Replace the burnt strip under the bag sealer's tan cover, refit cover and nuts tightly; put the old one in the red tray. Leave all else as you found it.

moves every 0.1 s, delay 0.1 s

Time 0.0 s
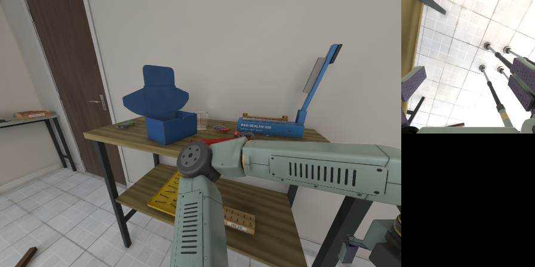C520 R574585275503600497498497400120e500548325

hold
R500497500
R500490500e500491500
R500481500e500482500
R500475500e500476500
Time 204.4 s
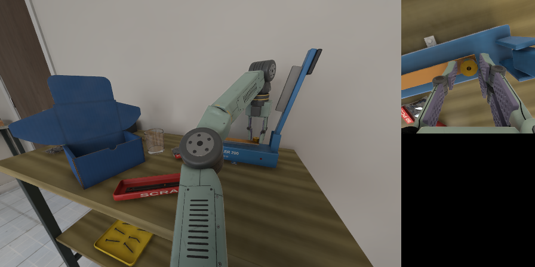C520 R558550380508600506587496450034e502537319

R499500500496443497500
R500500500496443497500
R501500499495445497500e500500500
R501500499495444496500
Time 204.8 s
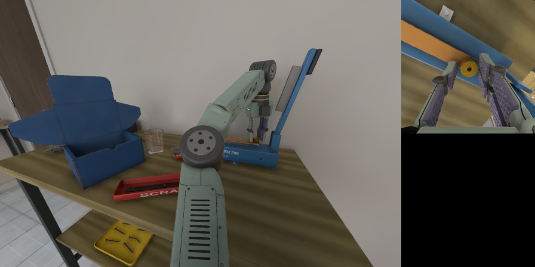C520 R558551379507600506592491537034e502536318

R500500500495444497500e501502500
R499500500496444497500
R501500500495444497500e501503500
R500500500495444497500
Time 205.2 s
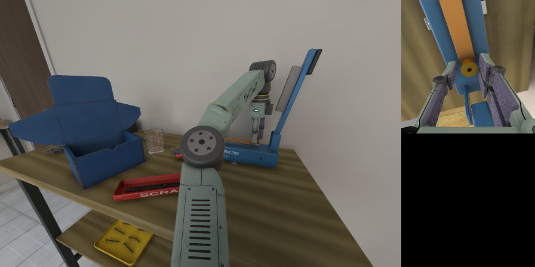C520 R558551379508600506547491588034e502536318

R501500500495444497500e501502500
R500500500496446497482
R500500500497463498500
hold
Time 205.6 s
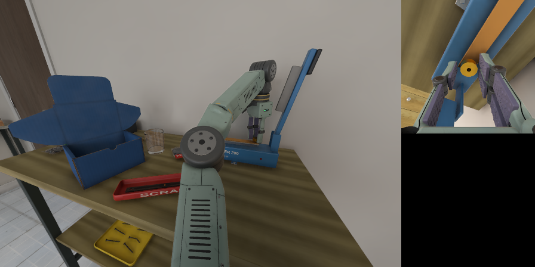C520 R559551379508600505464498593031e502536318

R500500500501514501500
R500500499503540502500
R500500499504554503500
R500500499505556503500
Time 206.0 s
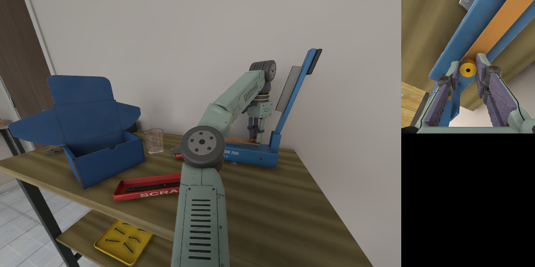C520 R558551379508600505481496598025e502536318

R500500499505556503500
R500500499505557503500
R500500499506557503500
R500500499506557502500
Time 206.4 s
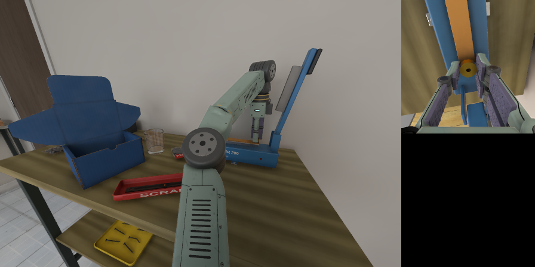C520 R558551379507600504557492582024e503537319

R500500499505556502500
R499500499505556503500e496499499
R499500499505556503500
R499500499505556503500
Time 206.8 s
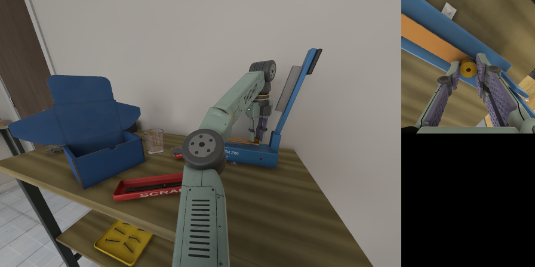C520 R558551380507600505598492516024e503538319

R499500499504556503500
R499500499504558503500e498499500
R499500499504556503500
R499500499505553503510
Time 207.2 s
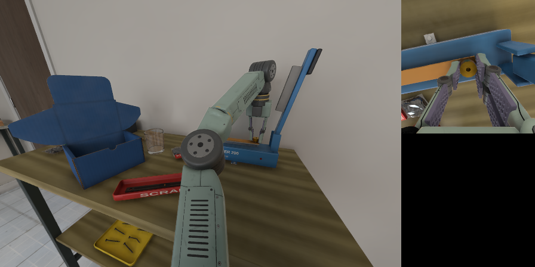C520 R559551380509599505574497433024e502538320

R499501500504538503500
R499500500502522502500
R500500500
R500500500500502500500
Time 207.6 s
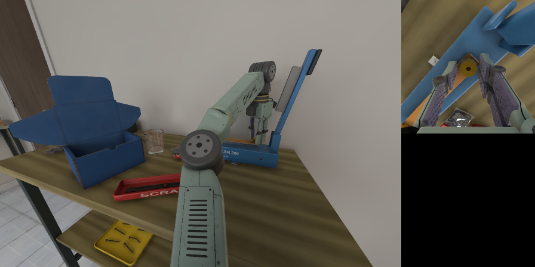C520 R558551380508600505536502407034e502539320

hold
hold
R500500500498478499500
R500500500497456498500
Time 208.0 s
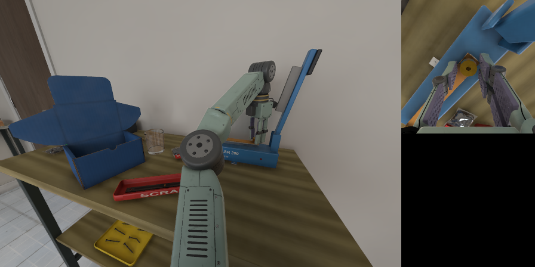C520 R558551380508600505538502407034e502539320

R500500500496446497500
R500500499495444497500
R500500499495445497500
R500500500495444497500
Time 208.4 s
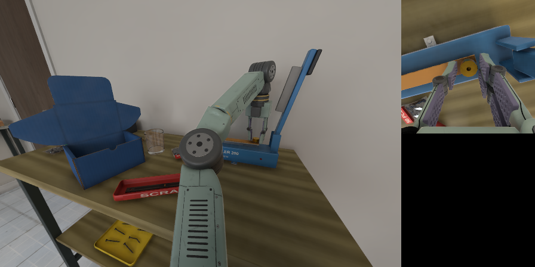C520 R558551379508600506587496451034e502538319

R500500500495443497500
R500500500495443497500
R501500499496445497500
R500500500496444497500e500501500
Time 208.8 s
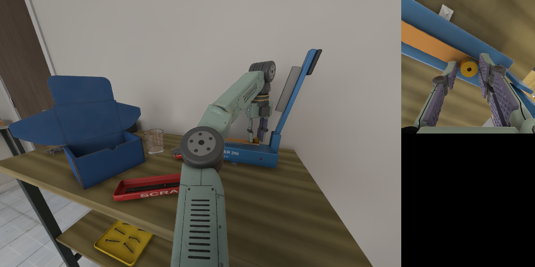C520 R558551379508600505593491536034e502536318

R500500500495444497500
R500500500495445497500
R500500500495444497500e499500501
R500500499495444497500
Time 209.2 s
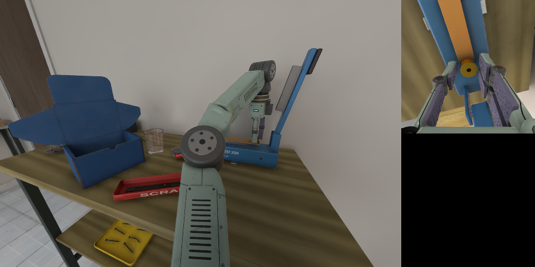C520 R558551379508600505548492588034e502536318

R500501500495445497500e499502501
R500500500496447497482
R501500500497462498500
hold
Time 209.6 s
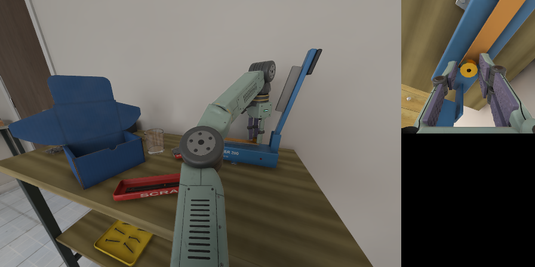C520 R558551379508600505472498596033e501536318

R500500500501514501500
R500500499503540502500
R500500499504553503500
R500500499505558503500
